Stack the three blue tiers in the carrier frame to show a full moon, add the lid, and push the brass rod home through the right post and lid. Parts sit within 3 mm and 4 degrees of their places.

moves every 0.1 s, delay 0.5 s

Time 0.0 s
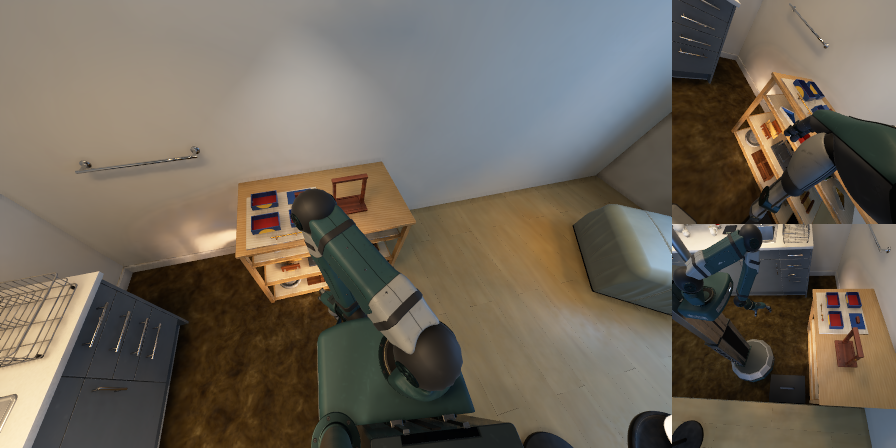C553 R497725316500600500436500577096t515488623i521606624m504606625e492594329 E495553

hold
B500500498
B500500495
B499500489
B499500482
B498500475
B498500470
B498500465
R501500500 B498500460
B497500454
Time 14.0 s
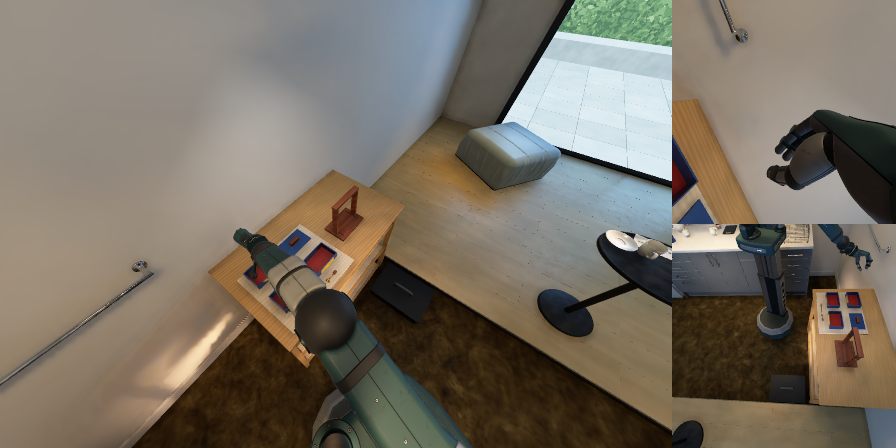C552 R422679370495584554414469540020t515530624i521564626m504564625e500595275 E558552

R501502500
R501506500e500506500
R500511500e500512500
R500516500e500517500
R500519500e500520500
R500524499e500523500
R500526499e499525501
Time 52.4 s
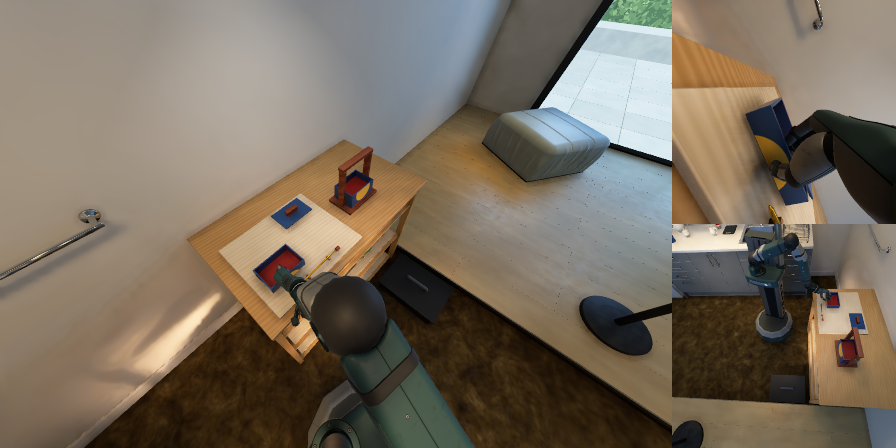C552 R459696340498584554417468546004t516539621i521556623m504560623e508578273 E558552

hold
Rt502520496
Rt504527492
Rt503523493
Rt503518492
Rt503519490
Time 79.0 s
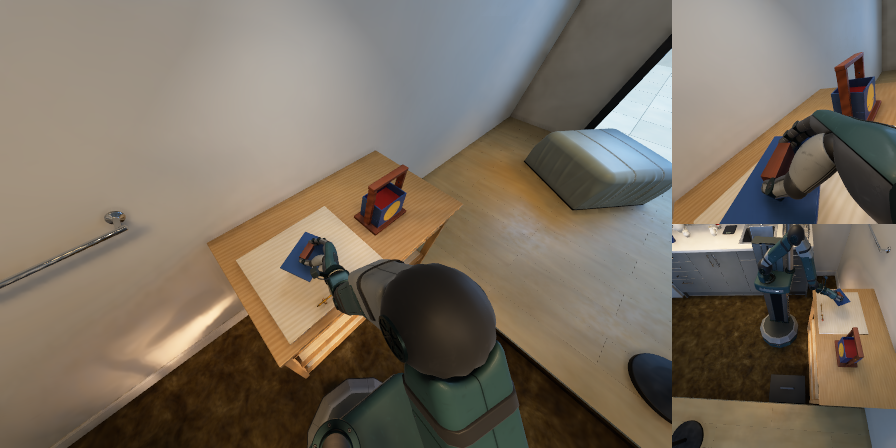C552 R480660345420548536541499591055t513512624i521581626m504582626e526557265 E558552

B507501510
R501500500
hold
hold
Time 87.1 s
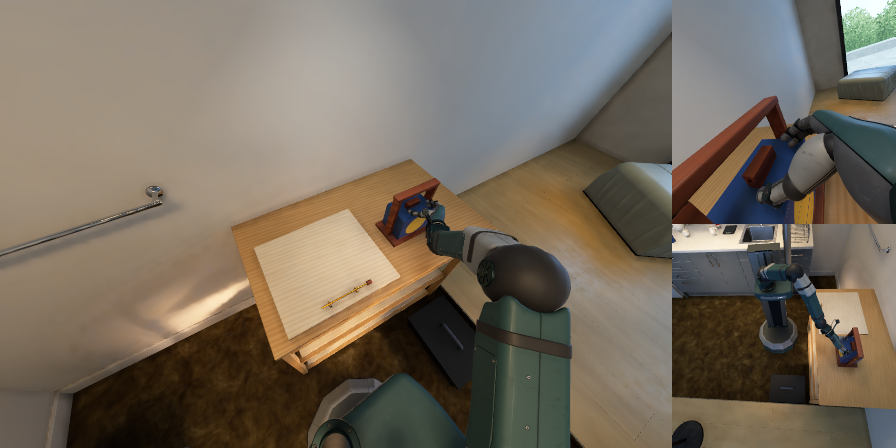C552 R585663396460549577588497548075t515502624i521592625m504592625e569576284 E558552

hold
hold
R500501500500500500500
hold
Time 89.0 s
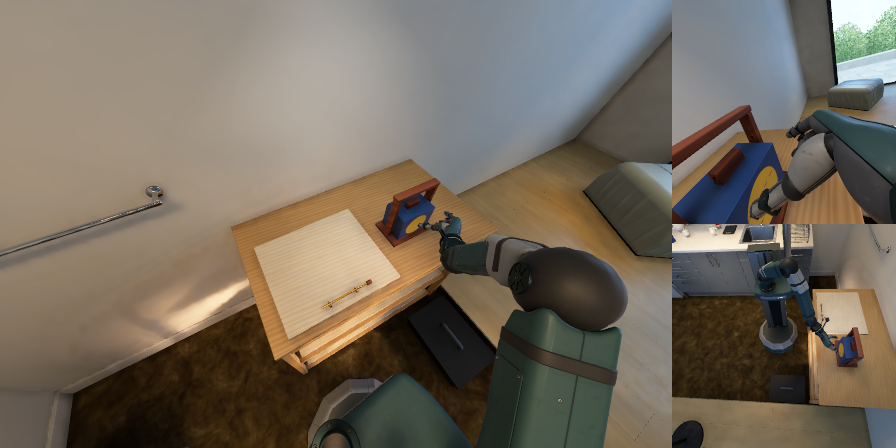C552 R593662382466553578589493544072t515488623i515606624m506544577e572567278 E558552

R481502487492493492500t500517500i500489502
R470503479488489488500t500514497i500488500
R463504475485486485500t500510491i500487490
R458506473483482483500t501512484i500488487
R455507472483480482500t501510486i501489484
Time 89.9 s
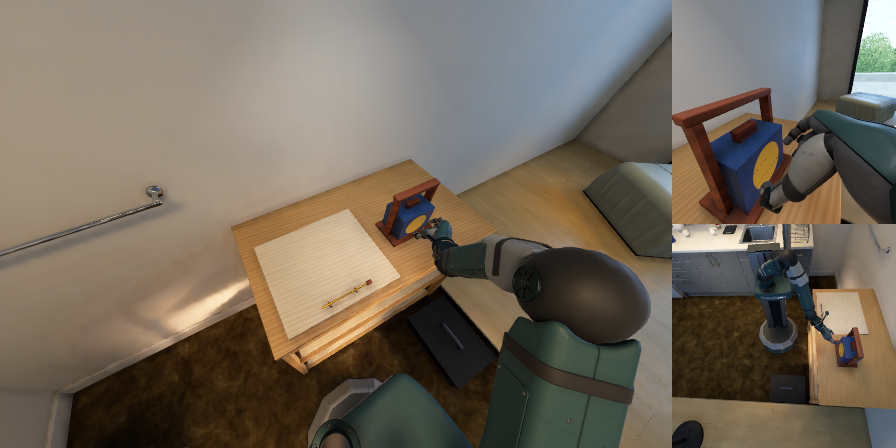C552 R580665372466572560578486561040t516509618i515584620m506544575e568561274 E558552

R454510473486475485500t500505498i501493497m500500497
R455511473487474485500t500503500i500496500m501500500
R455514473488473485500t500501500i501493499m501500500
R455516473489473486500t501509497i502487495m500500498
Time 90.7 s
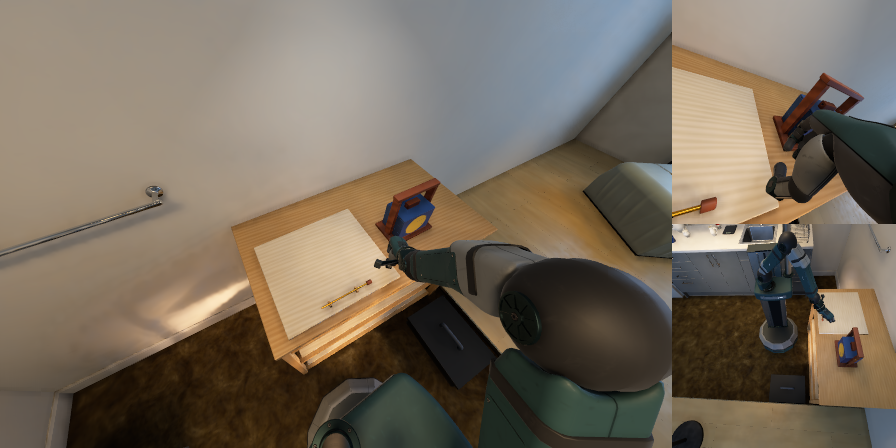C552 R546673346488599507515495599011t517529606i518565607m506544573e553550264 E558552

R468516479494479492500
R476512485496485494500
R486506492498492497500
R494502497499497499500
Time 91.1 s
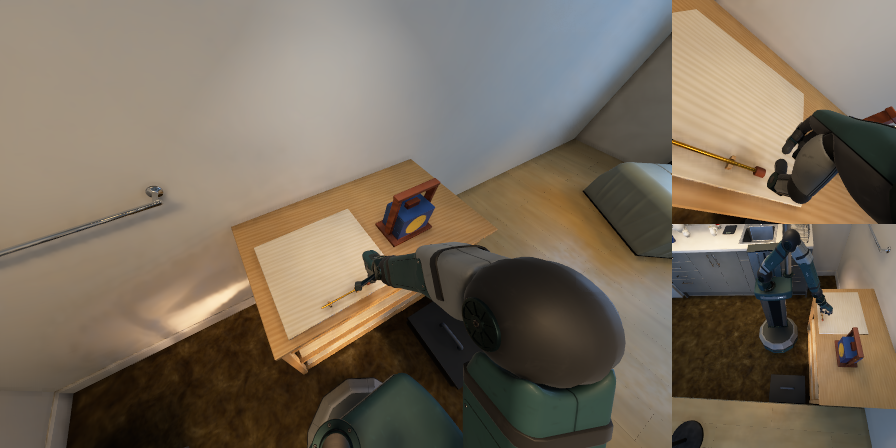C552 R529681334507599492476509597003t518533604i519558605m507544573e545551265 E558552

hold
hold
hold
R499510501
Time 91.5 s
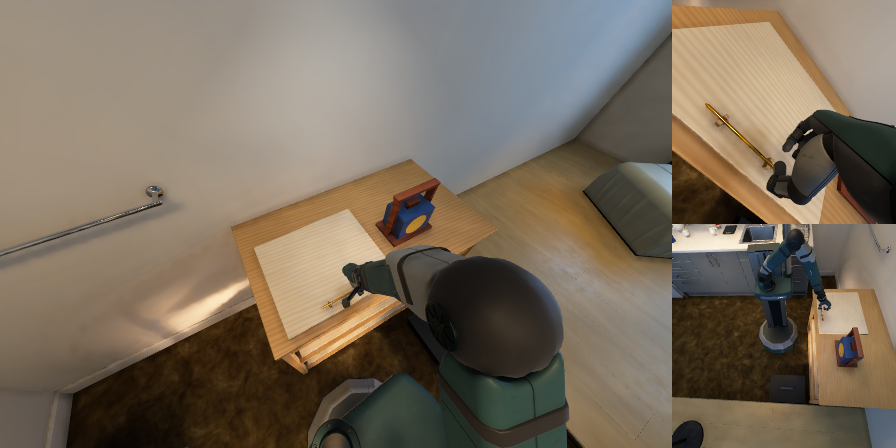C552 R519687327521597488453520586009t517530606i518564608m506543574e537554266 E558552

R499520502
R499525502
R499523501
R500520500
R500517500
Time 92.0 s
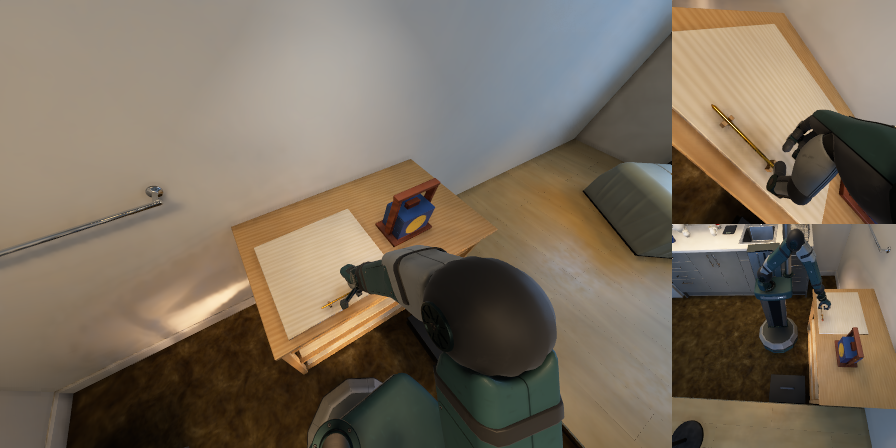C552 R518687326521597488452521585009t517530606i518564608m506543574e537554267 E558552

R500511500
hold
hold
hold
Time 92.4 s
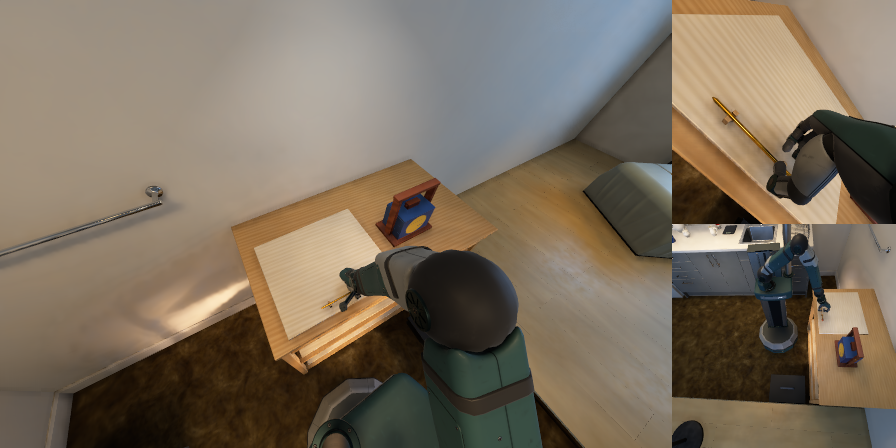C552 R518696327521597488452521585010t517530606i518564608m506543574e535560272 E558552

hold
Rt500505500i500495500
hold
Ri500494500
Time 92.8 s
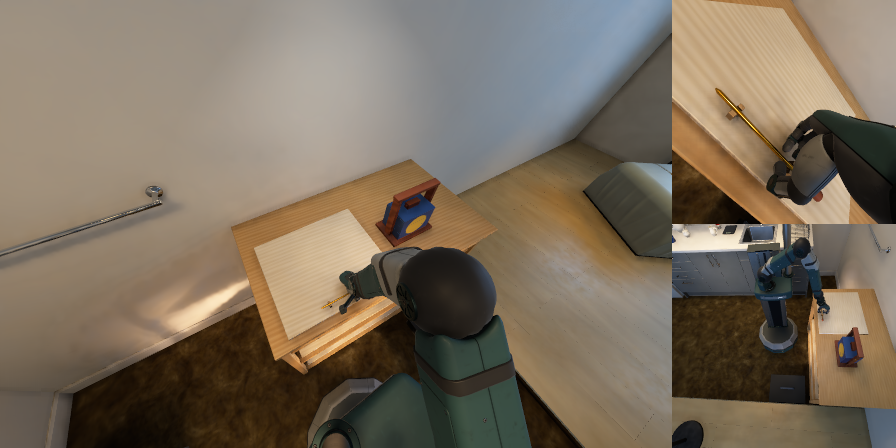C552 R518701327521597488452521585010t517530606i518564608m506543574e534563275 E558552

Rt500502500i501494500
Ri501494500
Rt500502500i501494499
Rt500503500
Rt500499500i500499500
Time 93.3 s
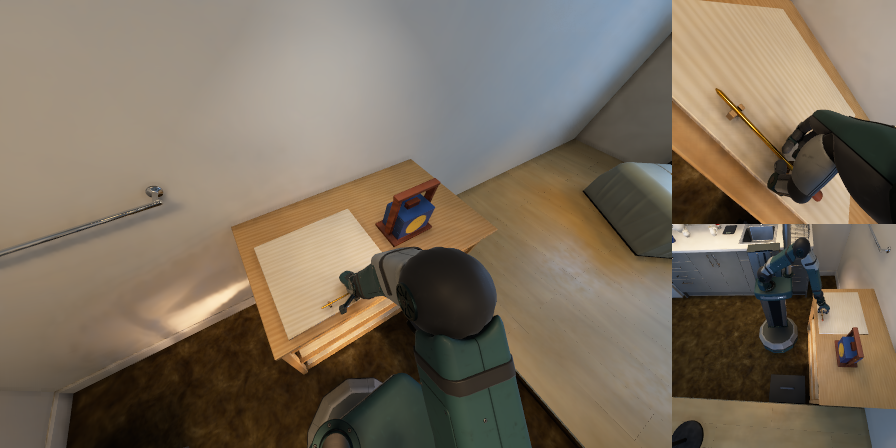C552 R518701327521597488452521585004t517533606i518561608m506543574e534563275 E558552

Rt501504497i501495497m500500499
Rt501509494i502490493m500500497
Rt502513492i503487491
Rm500500497
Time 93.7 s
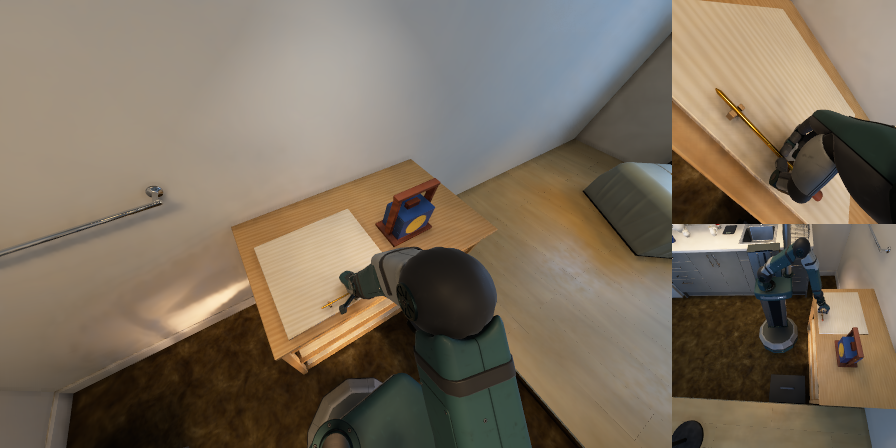C552 R518701327521597488452521585000t517535607i519554608m506543574e534563275 E558552

R501499499t502513494i503487492m500500497
R501494499m500500497
R500488499m500500497
R498478497m500500497
R496470496
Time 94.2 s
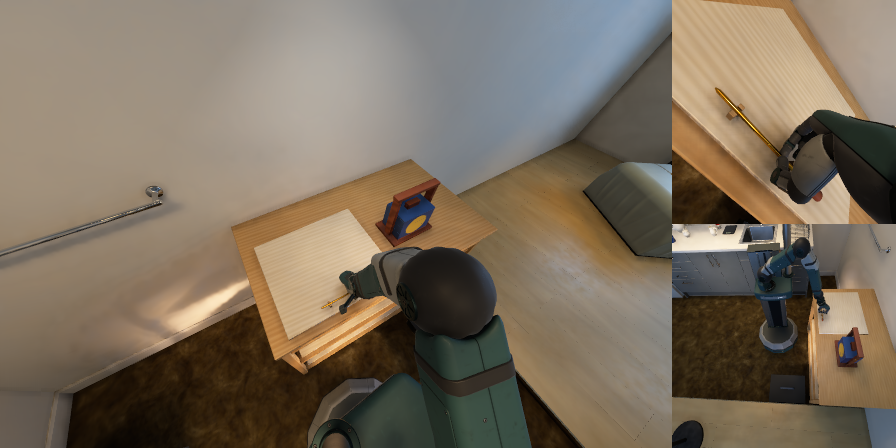C552 R518701327521597488452521585000t518537605i519551607m507544571e534563275 E558552

R492464493498501501500m500500497
R488461489496503502500
R483462484493507503500
R478465481489511504500m500501498
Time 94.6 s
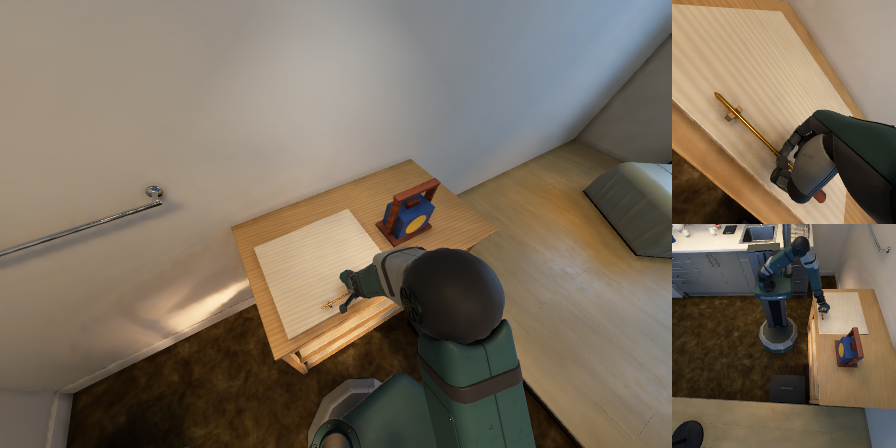C552 R518698327521597488452521585000t518538606i519551608m507544568e534562274 E558552

R475467479487514504500
R473468478487515503500
R474469477488515502500
R476471479489513501500
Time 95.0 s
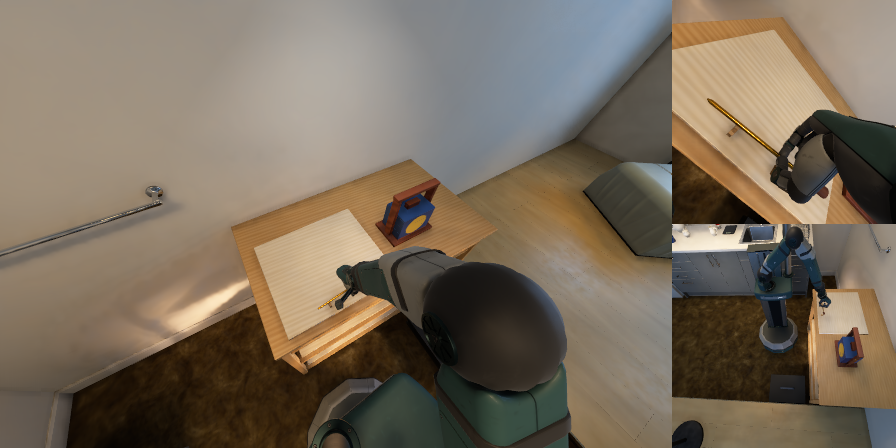C552 R514683323519597484454523586000t518538606i519551608m507544564e535552264 E558552

R480476483491511500500
R484483487493508500500
R491491493496505500500
hold
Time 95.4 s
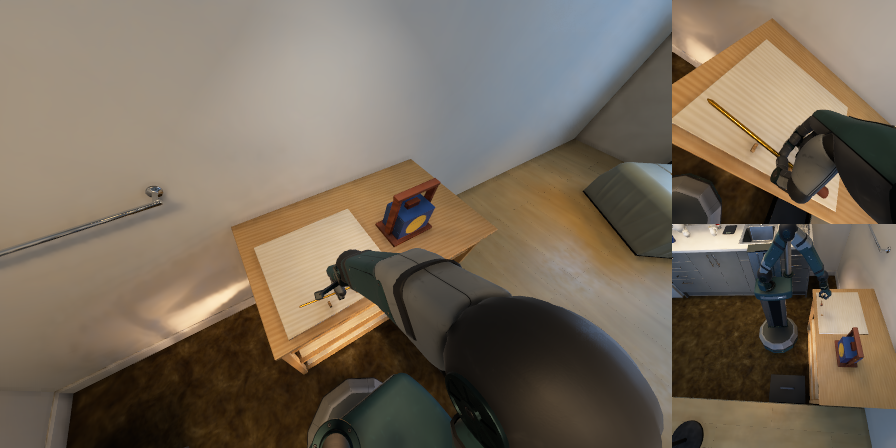C552 R504669314509593465470536588000t518538606i519551608m507545563e535545254 E558552

hold
hold
hold
B504500502
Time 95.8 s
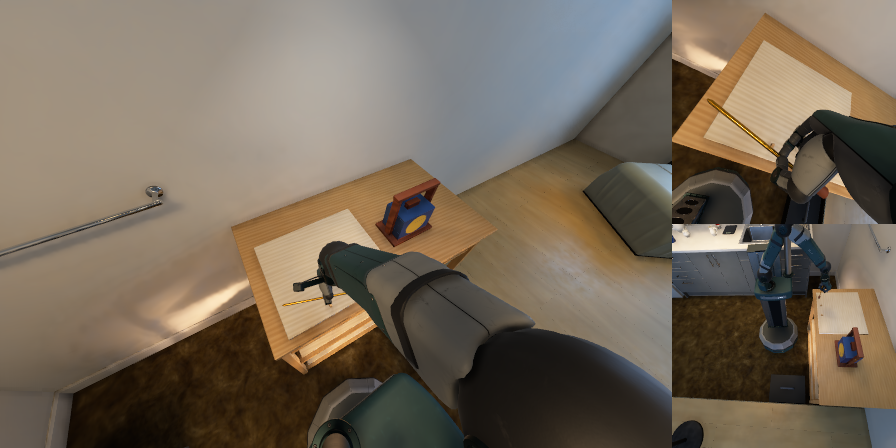C552 R496660306503589454482546587000t518538606i519551608m507545563e534542247 E558552

B514500507
R501500500 B529500514
B543501522
B554501528
B560502531
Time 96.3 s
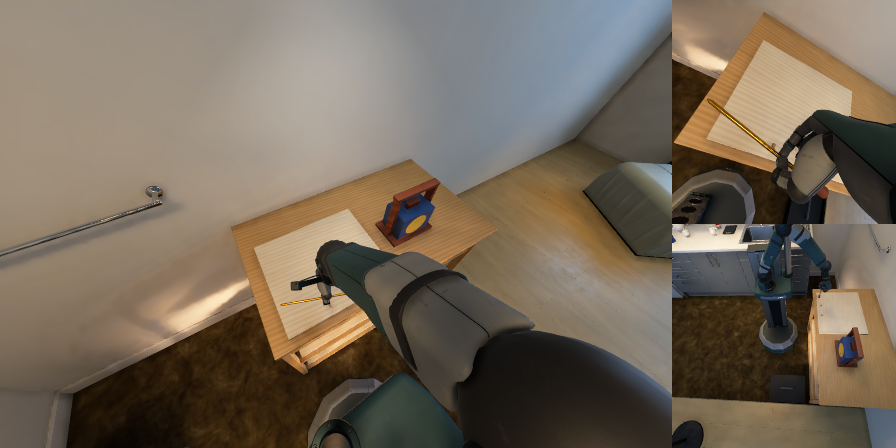C552 R496660306503589454483546587000t518538606i519551608m507545563e534542247 E558552

R500500500 B562502531
B560502530
B553501525
B543501520
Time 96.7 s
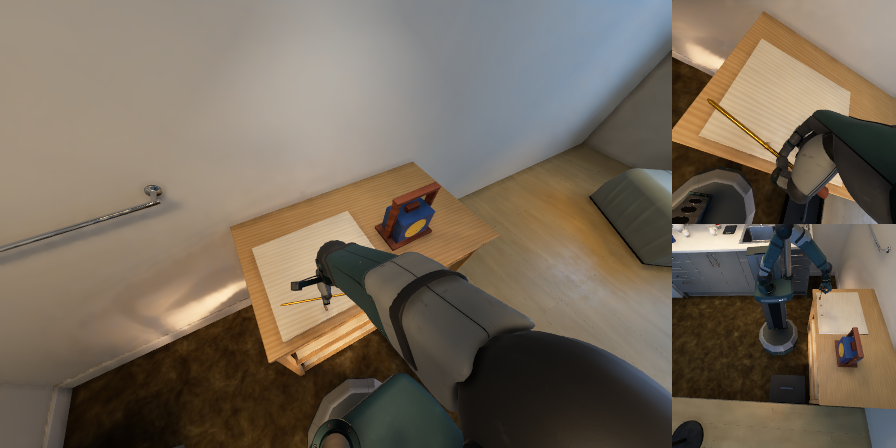C552 R496660306503589454483546587000t518538606i519551608m507545563e534542247 E558552

Rt501512493i503487490 B529500514
B513500507
B503500502
hold
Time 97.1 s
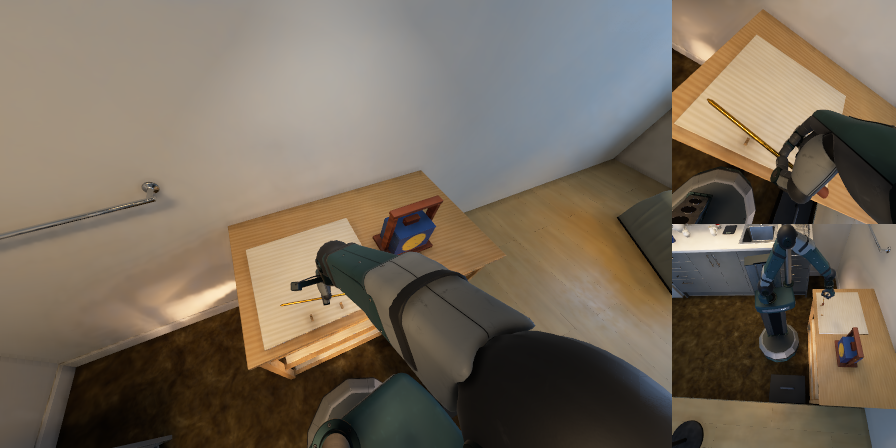C552 R495660306503589454483546587000t518538606i519551608m507545563e533542247 E558552

B502500501
B503500502
B505500502
B505500503
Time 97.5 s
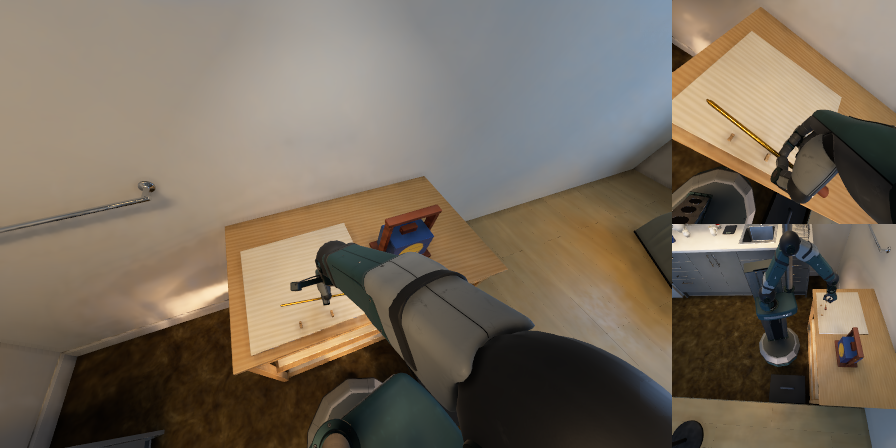C552 R495660306503589454483546587000t518538606i519551608m507545563e533542247 E558552

B506500503
B507500504
B508500504
B508500504
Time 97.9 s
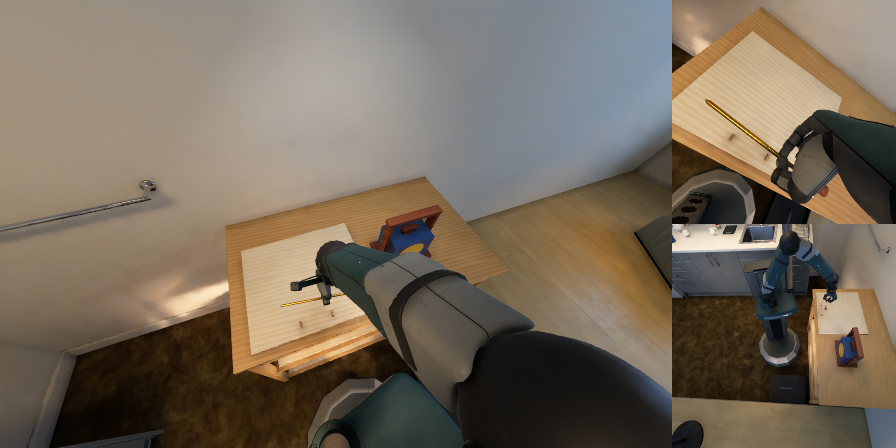C552 R495660306503589454483546587000t518538606i519551608m507545563e534542247 E558552

B509500504
B509500505
B510500506
B510500506
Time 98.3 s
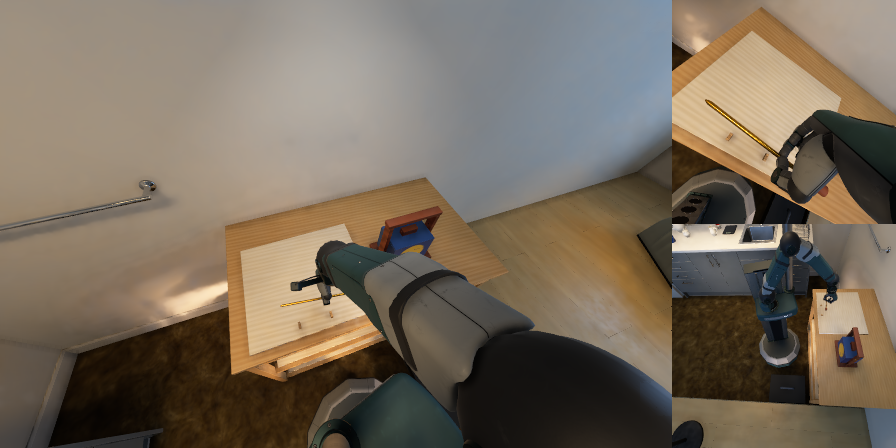C552 R496660306503589454483546587000t518538606i519551608m507545563e534542247 E558552

B511500505
B511500505
B512500506
B512500506
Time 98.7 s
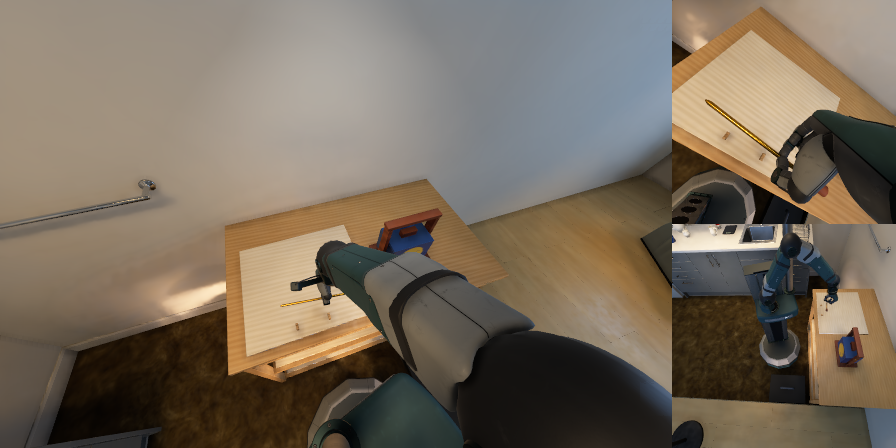C552 R496660306503589454483546587000t518538606i519551608m507545563e534542247 E558552

B511500506
B511500505
B511500506
B511500506
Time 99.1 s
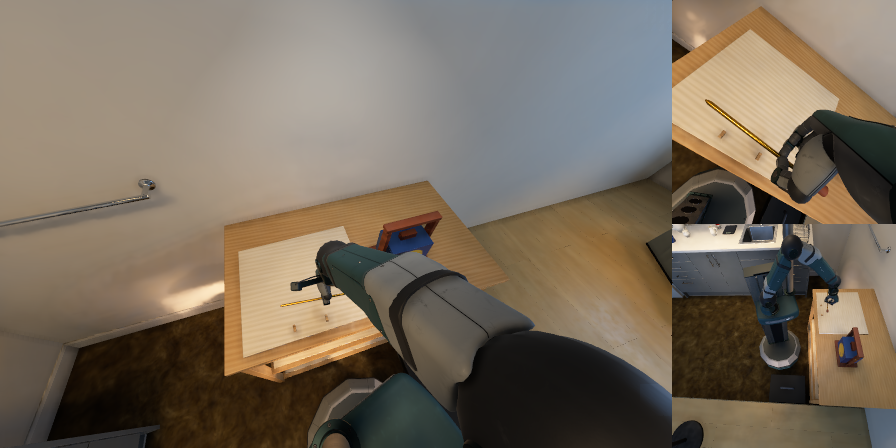C552 R496660306503589454483546587000t518538606i519551608m507545563e534542247 E558552

B510500505
B510500505
B510500505
B509500505
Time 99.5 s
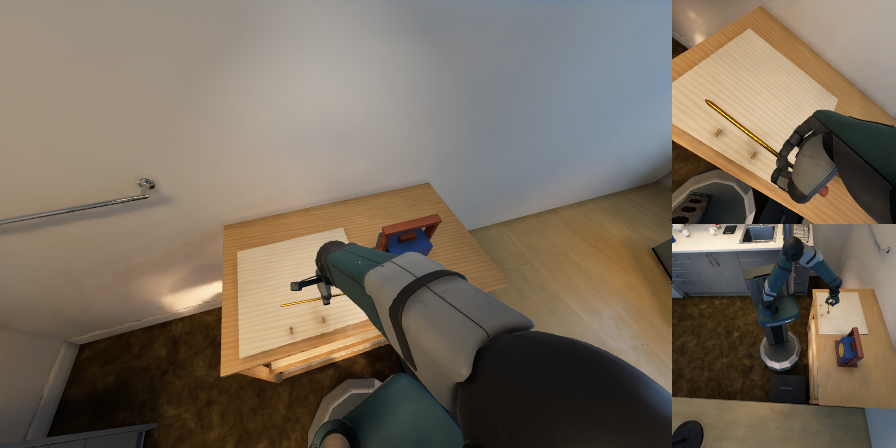C552 R496660306503589454483546587000t518538606i519551608m507545563e534542247 E558552

B508500504
B508500504
B507500503
B506500503
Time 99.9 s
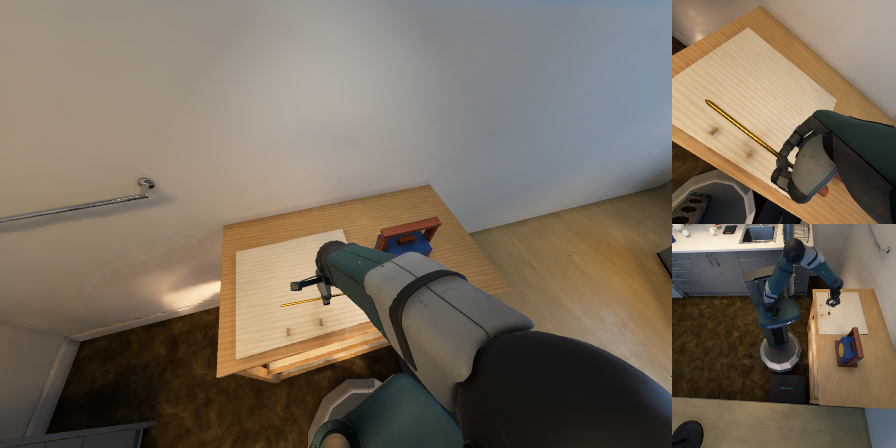C552 R496660306503589454483546587000t518538606i519551608m507545563e534542247 E558552

B505500502
B504500502
B503500502
B503500501
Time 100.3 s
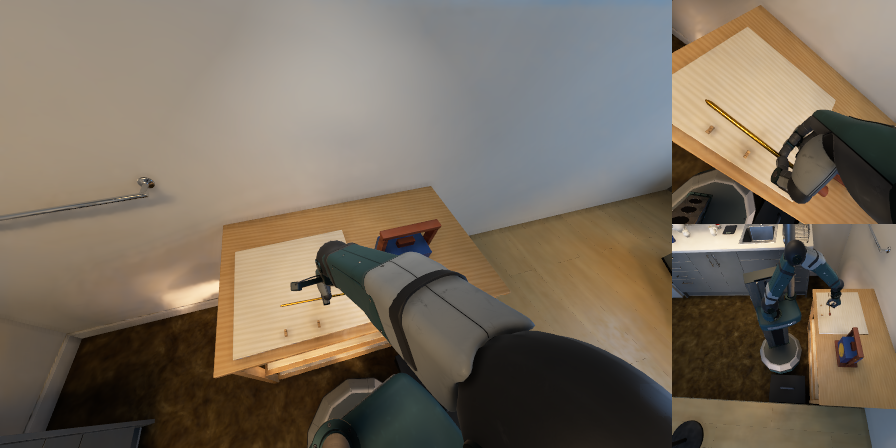C552 R496660306503589454483546587000t518538606i519551608m507545563e534542247 E558552

hold
hold
hold
Rt502512494i503486489
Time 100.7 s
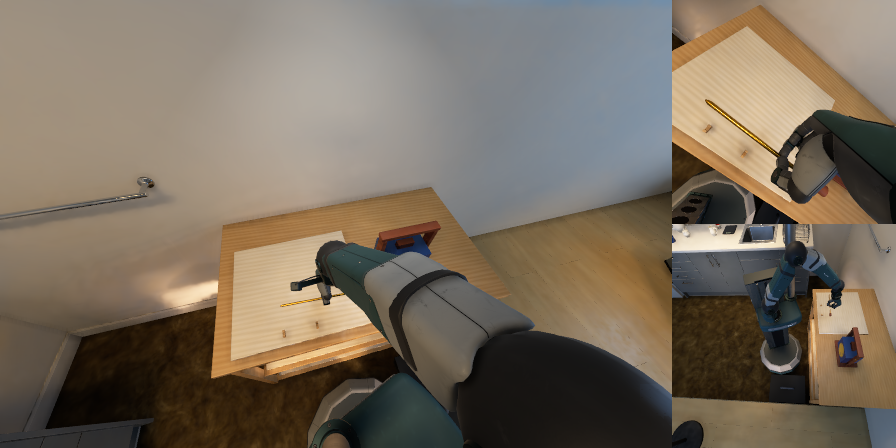C552 R496660306503589454483546587000t518538606i519551608m507545563e534542247 E558552

hold
hold
hold
hold
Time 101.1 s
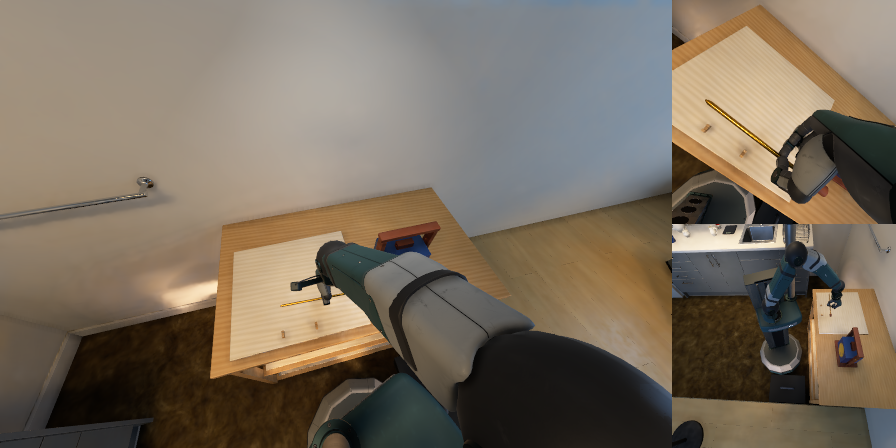C552 R495660306503589454483546587000t518538606i519551608m507545563e533542247 E558552

hold
hold
hold
hold
hold
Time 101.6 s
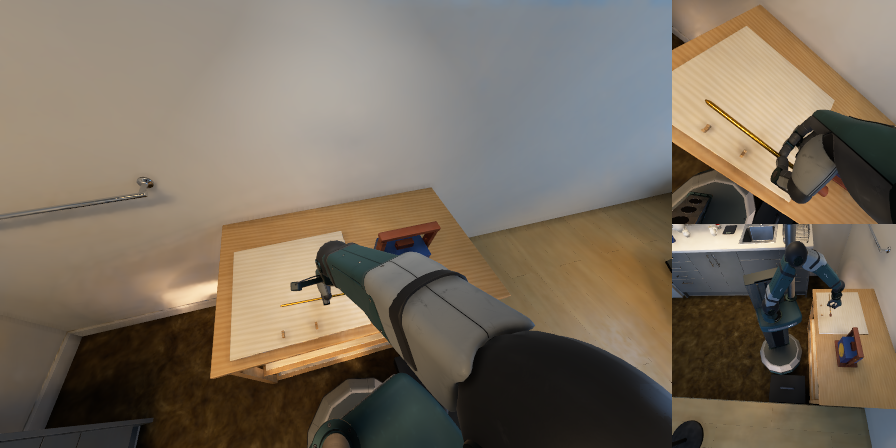C552 R496660306503589454483546587000t518538606i519551608m507545563e534542247 E558552

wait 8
R511500502
R524500506500501499500
R538499509501502499500
R547499511501502498500
R552500512500502498500
R554500514500502498500
R556500515501502498500
R557500514501502498500
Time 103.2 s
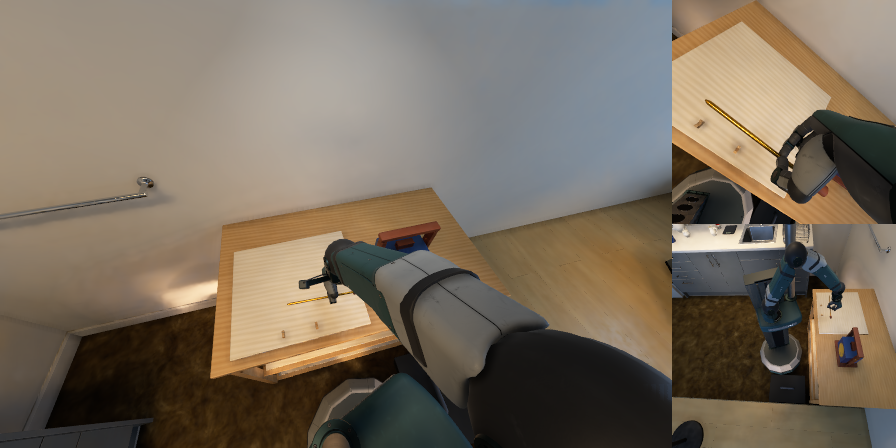C552 R502660308503589454484546587000t518538606i519551608m507545563e535542247 E558552

R557500513500502498500
R557500514500502498500
R557500515500502498500
R557500514500501498500
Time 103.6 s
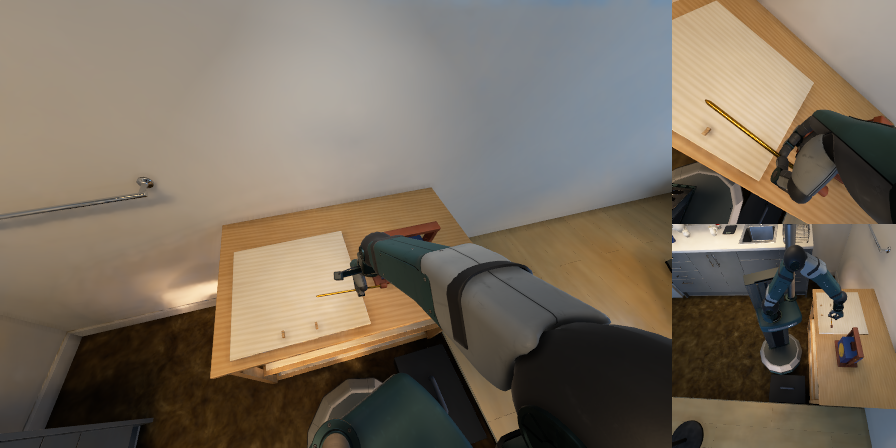C552 R522660313504589454488546588000t518538606i519551608m507545563e542541248 E558552

R556499513500501498500
R556500513500501498500
R556500513500500498500
R557500514499499498500
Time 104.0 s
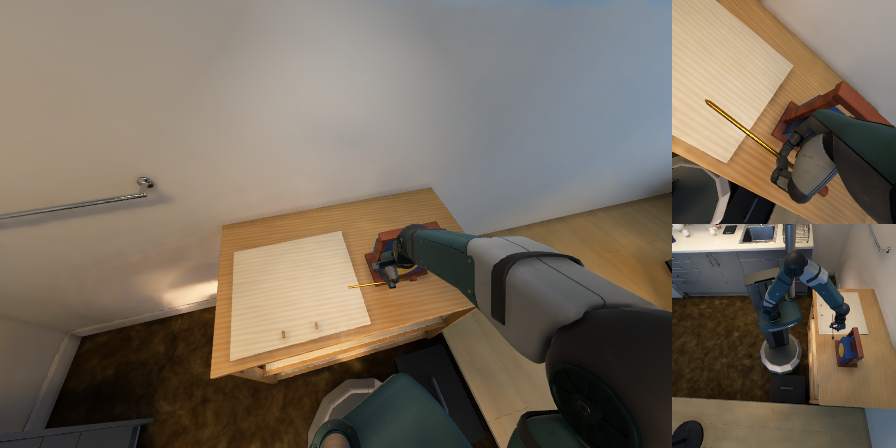C552 R545660319505589455492546589000t518538606i519551608m507545563e550541251 E558552

R556500514499499498500
R556500513500499498500
R556500513500498498500
R556500513500498498500
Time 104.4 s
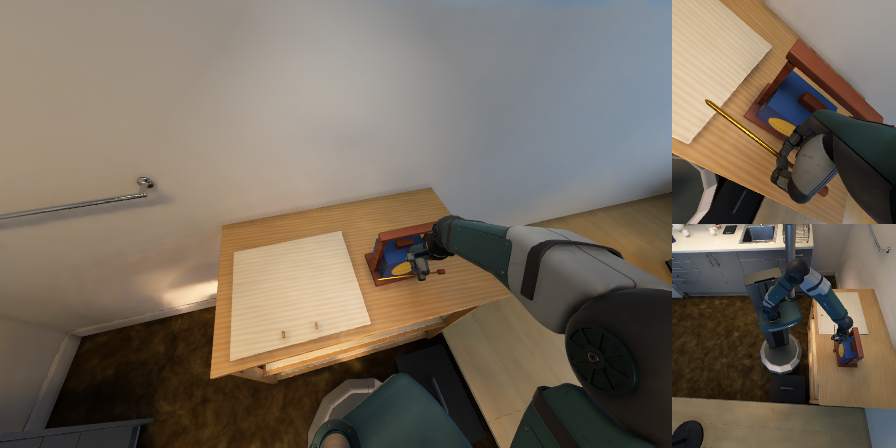C552 R567660325507589454495546589000t518538606i519551608m507545563e558544255 E558552

R555500513499497498500t502511495i503486488
R554500513500497498500
R552500516500496498500
R548501521500496498500
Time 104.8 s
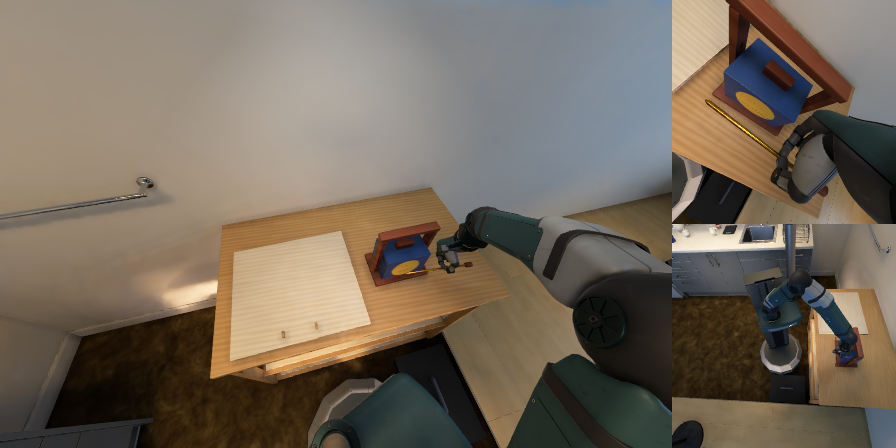C552 R590660331510588453495547588000t518538606i519551608m507545563e567549260 E558552

R538503530501496498500
R526505538503497498500
R509505542504498498500
R496506543505499498500
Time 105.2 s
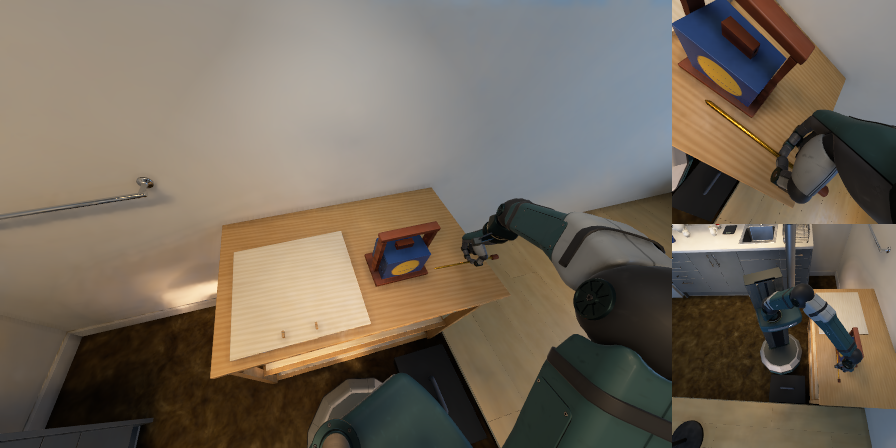C552 R612660337514587453493548587000t518537606i519551608m507545563e577556266 E558552

R488506542505499499500
R486505538
R485504531
R487503523500500501500
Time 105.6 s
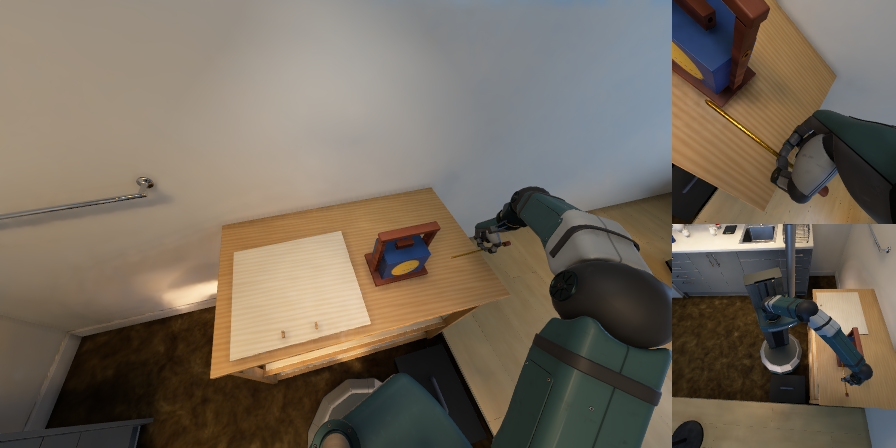C552 R626661350518587455490547588000t518537606i519551608m507545563e585569274 E558552

R491501512
R497500504
hold
hold
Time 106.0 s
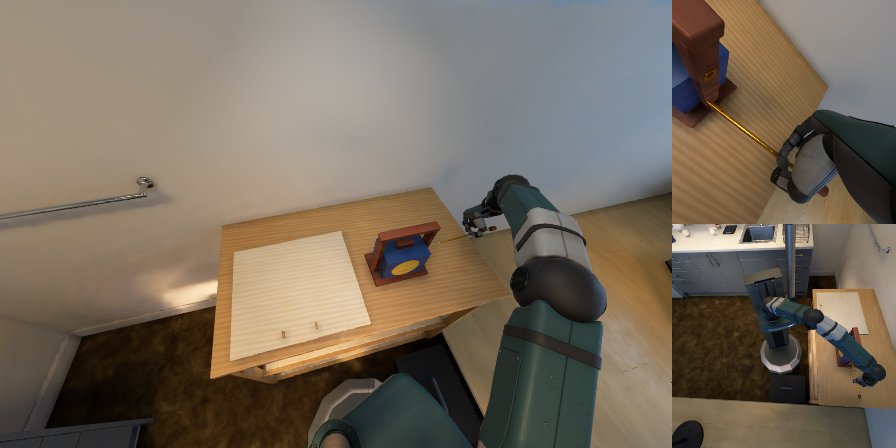C552 R622664366519589459490544589000t518537606i519551608m507545563e584582282 E558552

R500500500
hold
hold
R500500500501501500500
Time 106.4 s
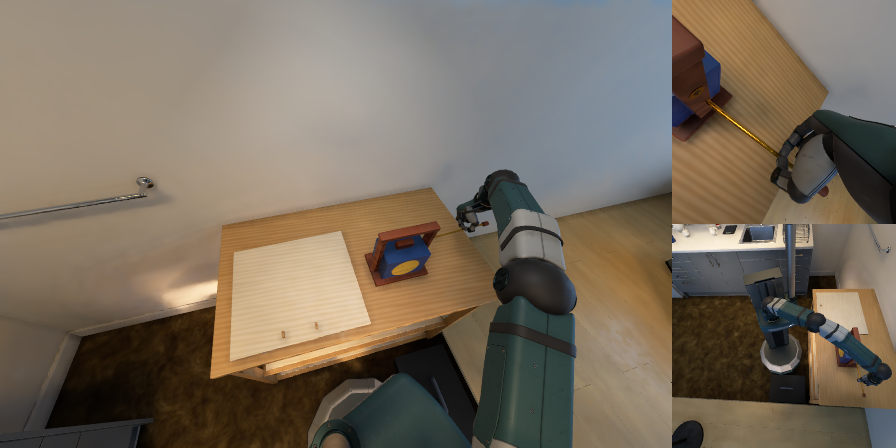C552 R619664371519589459490544589000t518537606i519551608m507545563e583590286 E558552

R499500500
R497500499501500500500
R495500499
R494500498501500500500
R494500499
R494499498
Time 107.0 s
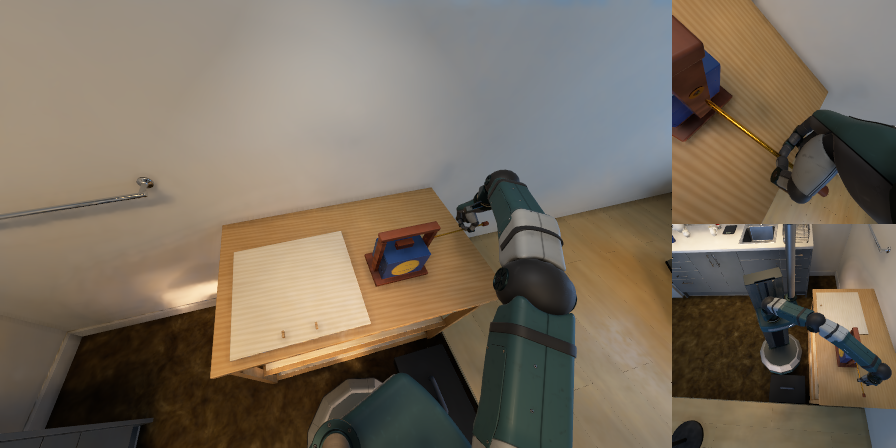C552 R619664371518589459490543590000t518537606i519551608m507545563e583589286 E558552

R494500498
R495500499
R496500499
hold
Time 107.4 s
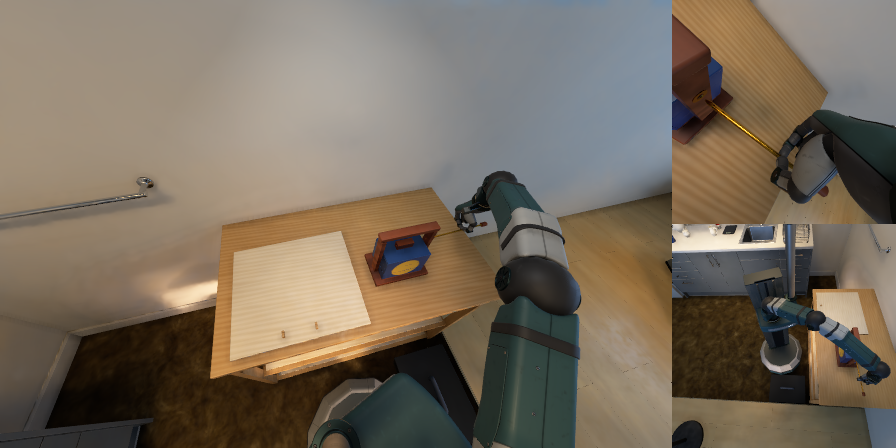C552 R617665371518590460490542590000t518537606i519551608m507545563e582587285 E558552

hold
hold
hold
hold
